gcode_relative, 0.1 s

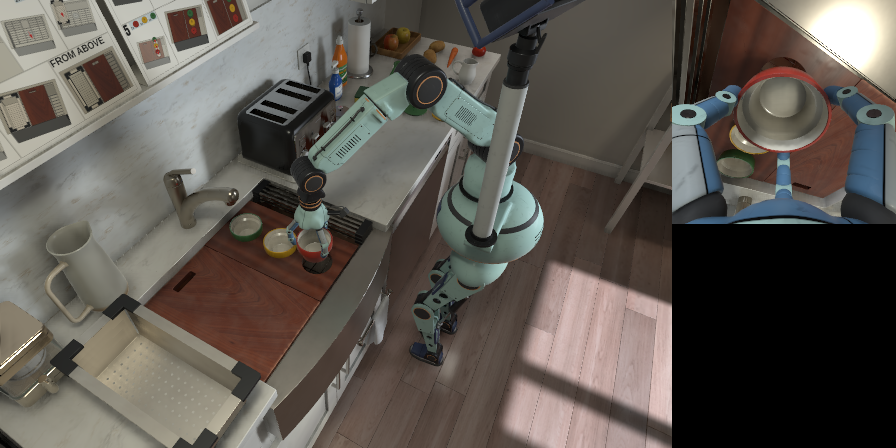R 349 450 328, 0 -1 -100, -1 100 -1, 97, tips 0 -58 147, 49 28 147, -48 27 147. Base. Camera -139 1147 1299, 35 -59 -73, -87 -50 -1

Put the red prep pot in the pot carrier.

G91 G1 X-0.2 Y-0.4 Z-5.9 A0.0 B0.0 C0.0 S82.3
